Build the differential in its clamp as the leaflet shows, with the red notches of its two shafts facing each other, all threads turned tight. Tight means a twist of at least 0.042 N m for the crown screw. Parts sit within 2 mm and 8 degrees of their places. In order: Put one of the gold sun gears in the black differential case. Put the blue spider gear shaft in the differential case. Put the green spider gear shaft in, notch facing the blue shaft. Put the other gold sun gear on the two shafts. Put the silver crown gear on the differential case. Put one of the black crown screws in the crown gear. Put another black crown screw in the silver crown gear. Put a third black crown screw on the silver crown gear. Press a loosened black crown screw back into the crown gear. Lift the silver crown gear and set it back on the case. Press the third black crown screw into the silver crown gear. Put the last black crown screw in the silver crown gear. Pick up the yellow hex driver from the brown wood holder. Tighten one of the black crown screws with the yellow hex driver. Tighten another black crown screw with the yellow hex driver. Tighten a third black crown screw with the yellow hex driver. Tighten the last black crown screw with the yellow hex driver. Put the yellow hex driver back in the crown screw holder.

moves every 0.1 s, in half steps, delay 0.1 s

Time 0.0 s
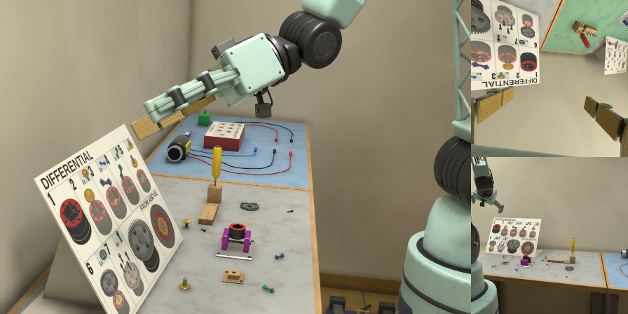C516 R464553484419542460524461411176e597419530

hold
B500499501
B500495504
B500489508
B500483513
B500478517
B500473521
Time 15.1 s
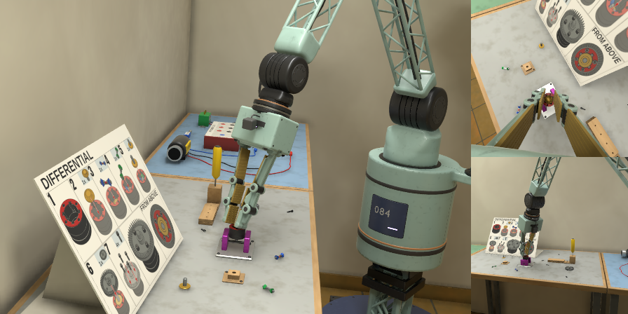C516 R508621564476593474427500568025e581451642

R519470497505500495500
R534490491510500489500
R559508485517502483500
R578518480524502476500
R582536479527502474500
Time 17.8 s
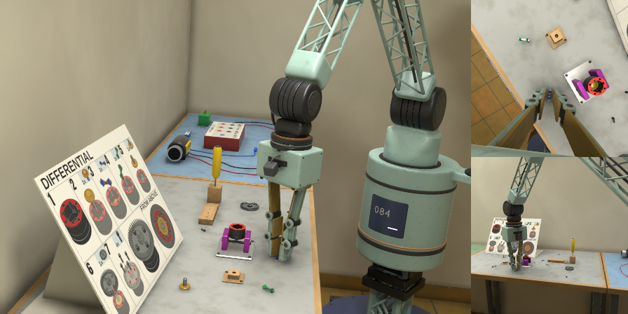C516 R534636558500600500429500570020e581465622

hold
hold
hold
hold
hold
R500486500
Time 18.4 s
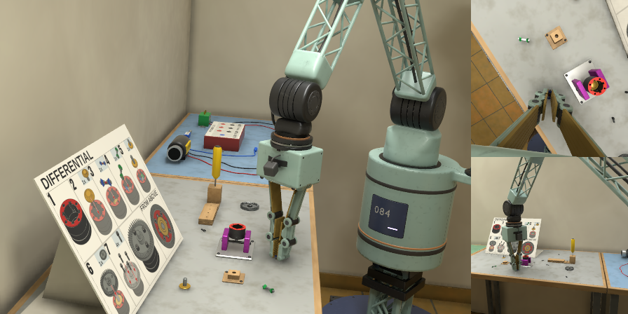C516 R534636558500600500429500570009e581465622

R500468500
R496448501500498500500
R489438502502492498500
R473444506502478498500
R454458509500466500500
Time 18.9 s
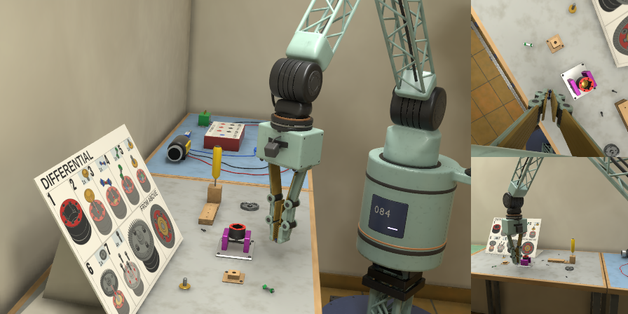C516 R533626558500600500427500568009e584460627

R435468512500452500500
R425470512500442500500
R425480514502444500500
R435490512500450502500
R454494509500464502500
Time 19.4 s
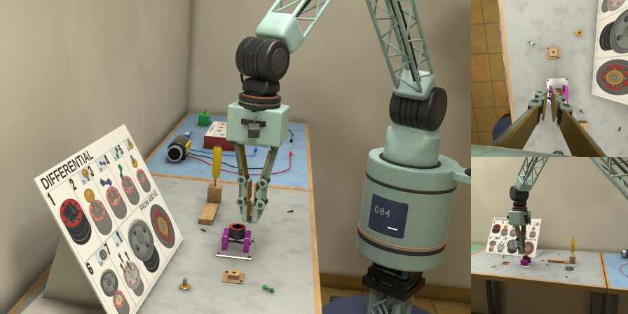C516 R516617561501600500404501529009e577460632

R471492505500478502500
R488496502
hold
R500500500502500502500
R500500500
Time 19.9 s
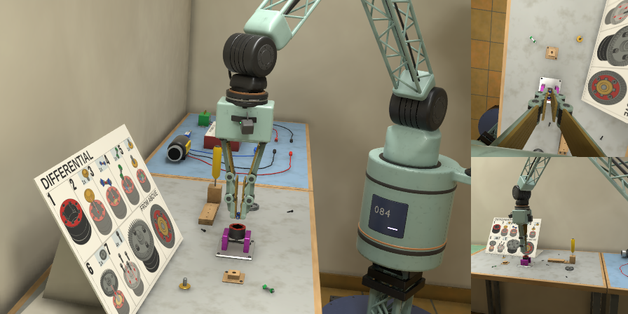C516 R509615563500600500401500510009e573461633

hold
hold
hold
R501512506
R502526514
R500530514498500500500
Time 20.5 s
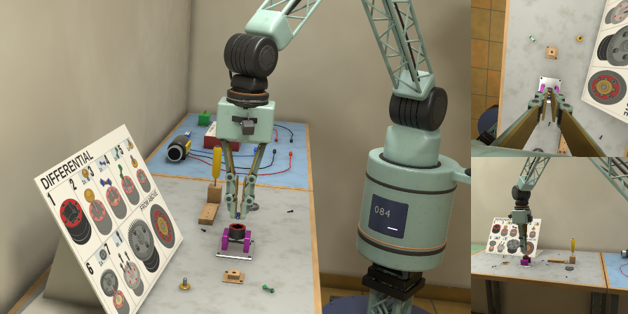C516 R509616563500600501401500510009e573462633

R500524510
R501512504
hold
hold
R500500500
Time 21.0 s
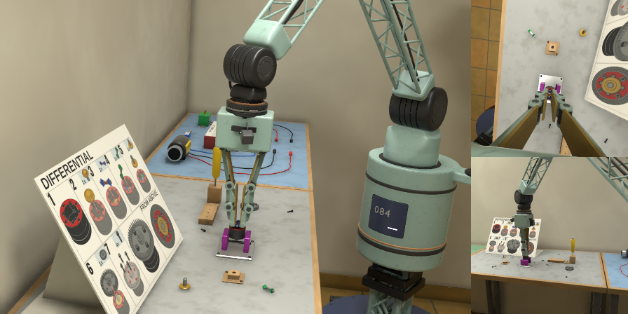C516 R509621565500600500401500510009e572463633

hold
hold
R500504500
R500506500
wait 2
R500500500
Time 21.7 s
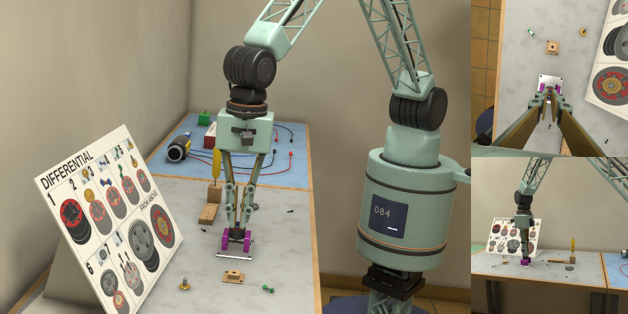C516 R509622565500600500401500510009e572463632

hold
hold
hold
R500500500500500500510
R500500500500500500504
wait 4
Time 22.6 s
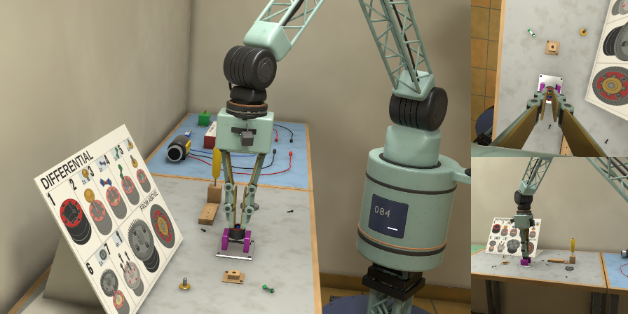C516 R509622565500600500401500510013e572463632

hold
R500478498500498500517
R503460492500496500500
R510466473500486500500
R518492450502472500500
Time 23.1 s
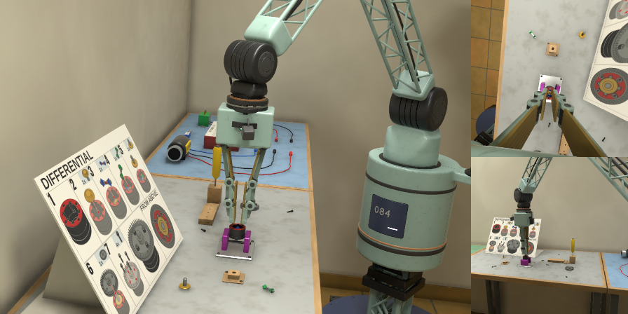C516 R510618565500600500400500509014e573461633

R529508422502454500500
R537510399500442500500
R541512387500438500500
R543516385500436500500
R540528391498440500500
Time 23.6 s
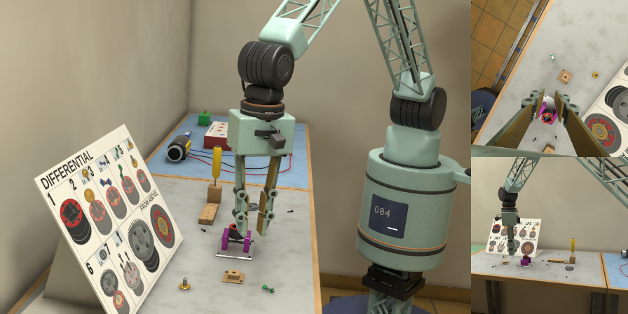C516 R518618543500600501406501466030e577469620

R534540404496446499500
R523530431494462501500
R515512456494476501500
R505500481
R501502496496498499500
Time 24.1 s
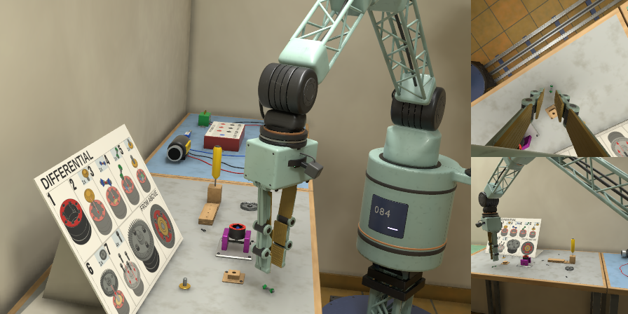C516 R526624520500600501429501429030e581481606

hold
hold
hold
hold
hold
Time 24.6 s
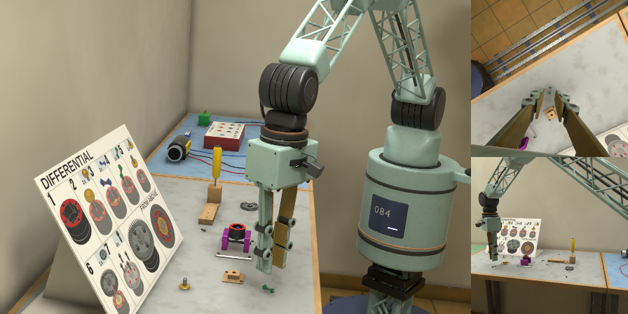C516 R526624520500600500430500428030e581481606

R500516498500500500489
R500532498500502500500
R498550498
R498552500500502500500
R498540500
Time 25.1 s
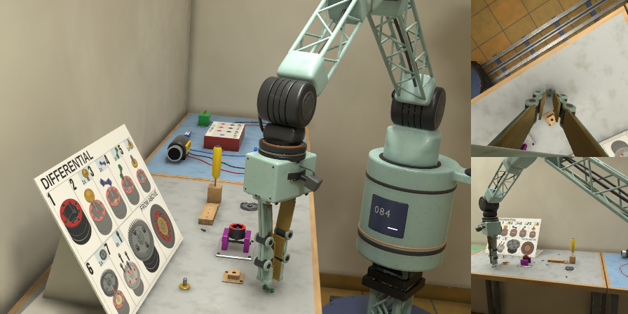C516 R526632519500600500429500429019e579484604

R500520500
R500504500
hold
R500500500
R500500500500502500481
hold
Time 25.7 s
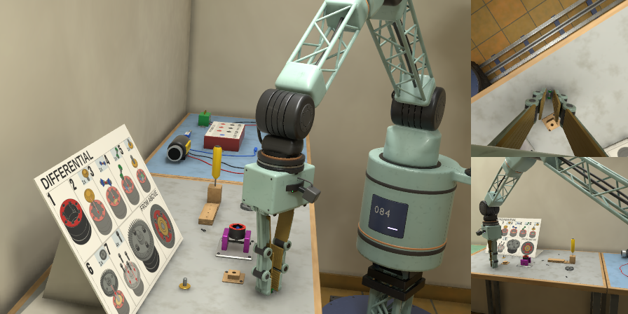C516 R525636519500600500429500430019e578487603

R500500500500500500500
hold
hold
hold
hold
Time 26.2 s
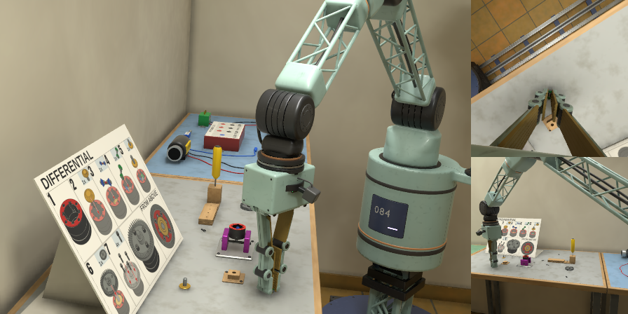C516 R525636519500600500429500430009e578487602

hold
R500478502
R497456508500496500500
R492452527500488500500
R486468550502478498500
R477468581502466498500
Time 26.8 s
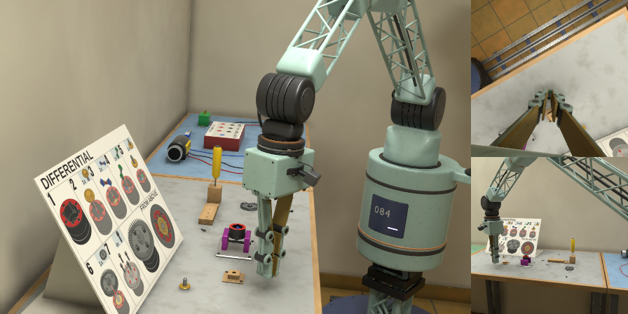C516 R524629523499600500433499425009e579482606

R469460602502456498500
R466454612502452498500
R466458612502452498500
R468470606504454499500
R470482596504460499500
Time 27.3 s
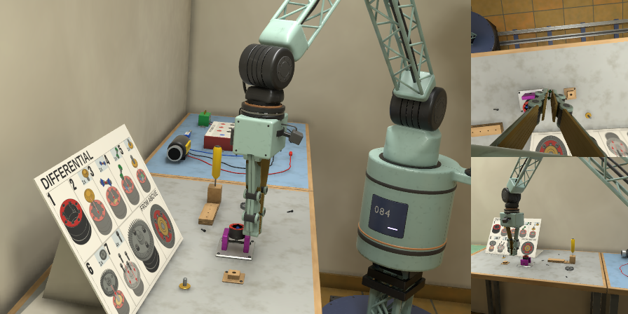C516 R516618551500600498470498405009e577466625

R476488571504470501500
R487490544504482501500
R495494519504492501500
hold
hold
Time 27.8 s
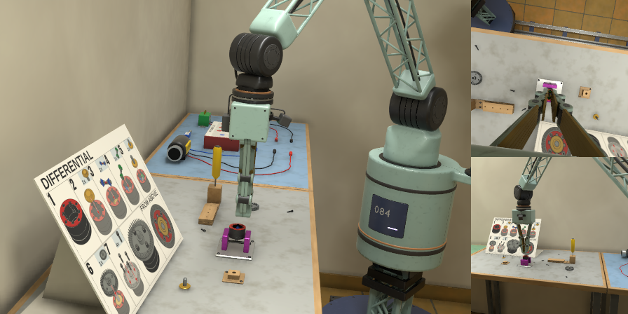C516 R512615565500600499490499401009e575459635

R500500498
hold
hold
hold
R492512501
R486524502
